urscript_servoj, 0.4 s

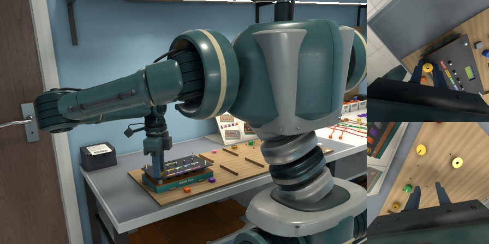R joints 66 61 -80 88 -101 78 -110, 476 -374 56, 1 0 -100, -68 -73 0, 38. L joints 70 56 -91 126 71 -83 119, 340 198 74, 0 0 -100, 73 -68 0, 25. Torso joints 416. Base. Camera -488 539 448, 86 -45 -24, -48 -88 -6
servoj([1.1558, 1.0631, -1.3970, 1.5367, -1.7690, 1.3688, -1.9203]) # right
rq_move(167) # right
servoj([1.2238, 0.9709, -1.5841, 2.2026, 1.2335, -1.4492, 2.0754]) # left
rq_move(198) # left
set_torso([0.416])
set_base([0.000, 0.000, 0.0000])

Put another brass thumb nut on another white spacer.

servoj([1.2233, 0.8042, -1.4354, 1.4777, -1.8041, 1.4268, -1.7225]) # right
servoj([1.2221, 0.9716, -1.5850, 2.2030, 1.2325, -1.4462, 2.0757]) # left
rq_move(254) # left
set_base([0.000, 0.000, -0.0001])
